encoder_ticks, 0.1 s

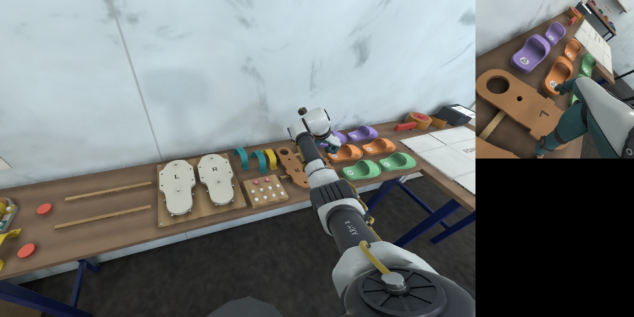R joints 43 39 50 -7 -85 75, 463 -680 56, 0 0 -100, -15 -99 0, 96, tips 15 -13 123, 23 106 124, 6 106 125, -10 40 66, -22 39 60. Torso joints 300. Base. Head -30 40. Camera 100 -48 614, 62 -38 -69, -49 -87 3
2540,2490,2612,1974,1079,2898,96,15,-13,123,23,106,124,6,106,125,-10,40,66,-22,39,60,300,0,0,2048,1711,2503

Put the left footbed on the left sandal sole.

2555,2480,2564,1952,1100,2923,96,15,-13,123,23,106,124,6,106,125,-9,41,66,-21,39,59,300,0,0,2048,1712,2504
